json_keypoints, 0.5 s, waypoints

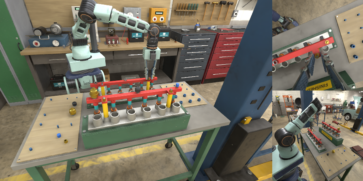R 506 323 157, 0 -1 -100, 36 93 -1, 23. Base. Camera 1176 -174 567, -72 43 -54, 50 87 3
{"arm": {"points": [505.7, 323.8, 276.8, 498.1, 302.7, 156.9, 514.0, 343.1, 156.7]}, "base": [0.0, 0.0, 0.000]}

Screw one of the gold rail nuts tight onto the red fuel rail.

{"arm": {"points": [506.0, 324.5, 276.2, 512.2, 302.7, 156.4, 499.4, 344.2, 156.1]}, "base": [0.1, 0.5, 0.000]}
